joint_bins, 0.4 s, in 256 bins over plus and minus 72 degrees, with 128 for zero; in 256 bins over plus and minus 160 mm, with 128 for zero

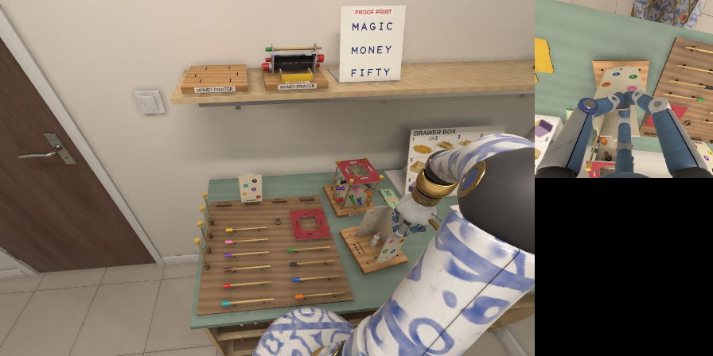R joints 47 17 12 110 -5 53 -106, 391 -249 992, 0 0 -100, 29 96 0, 0, tips 0 -6 146, 7 3 146, -8 6 146. Torso joints 534. Base. Head -2 43. Camera 23 149 1564, 73 -2 -68, -3 -100 0

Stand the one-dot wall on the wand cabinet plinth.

130 128 128 130 134 122 130 0 128 128 128 128 128 128 128 128 128 128 128 128 128 128 128
